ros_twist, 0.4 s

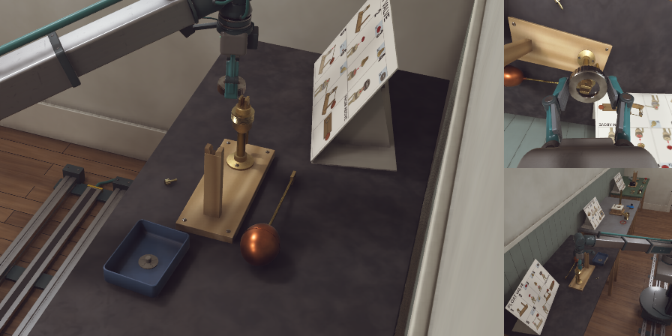R 703 545 215, 0 0 -100, -29 96 0, 57. Camera 1102 -753 1092, -20 75 -63, 95 30 5

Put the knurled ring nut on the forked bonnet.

twist: {linear: {x: 0.033, y: 0.003, z: -0.053}, angular: {x: 0.00, y: -0.01, z: 0.17}}
gripper: {position: 0.047}
